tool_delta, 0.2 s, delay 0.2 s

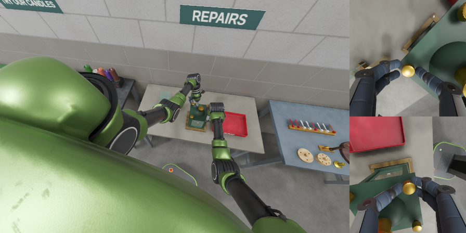R 260 815 427, -2 100 -7, -25 -7 -97, 14, tips 0 -16 144, 12 14 146, -12 15 146. L 155 816 569, -4 100 8, 46 8 -89, 27, tips 0 23 145, 12 -22 146, -12 -22 146. Base. Camera 1018, 0 88 48, 100 0 0

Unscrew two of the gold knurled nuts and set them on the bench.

R500500500500500500486t500513495i500492497m500488496 L499501501498504553501t500500500i500500500m500500500 B500500500
